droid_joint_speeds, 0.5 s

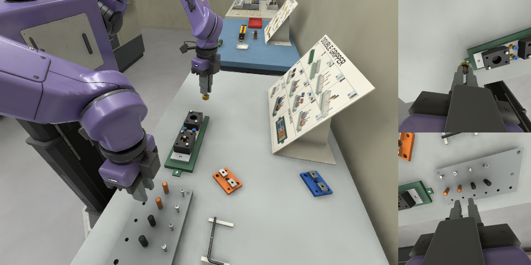R joints 150 35 19 119 -38 -61 58, 439 -246 122, 0 0 -100, -1 -100 0, 19. L joints 148 15 20 112 -20 -53 21, 466 183 124, 1 1 -100, -47 -88 -1, 11. Torso joints 772. Base. Camera 606 -409 471, -20 71 -68, 96 27 0

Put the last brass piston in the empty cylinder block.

[-0.01, 0.00, 0.00, 0.00, 0.00, 0.00, 0.00, 0.80, -0.08, -0.29, 0.25, -0.06, 0.09, 0.06, 0.26, 1.00, 0.001, 0.000, 0.000, 0.000]
